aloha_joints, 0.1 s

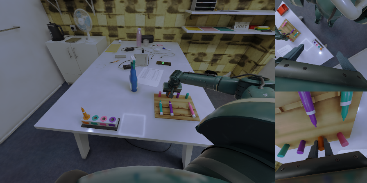R joints 50 71 -68 83 62 -61 54, 486 -519 32, 27 -20 -94, 58 82 -1, 18. L joints 156 0 -99 58 -26 115 -112, 287 -31 613, 0 0 -100, 0 100 0, 110. Torso joints 378. Base. Head -30 41. Camera 103 -42 555, 66 -37 -65, -49 -87 0
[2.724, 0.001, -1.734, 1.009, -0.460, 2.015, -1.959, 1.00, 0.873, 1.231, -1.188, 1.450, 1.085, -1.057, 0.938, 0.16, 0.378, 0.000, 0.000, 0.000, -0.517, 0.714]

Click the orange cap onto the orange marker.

[2.724, 0.002, -1.734, 1.010, -0.460, 2.014, -1.958, 1.00, 0.883, 1.242, -1.181, 1.466, 1.091, -1.075, 0.936, 0.00, 0.378, 0.000, 0.000, 0.000, -0.516, 0.714]
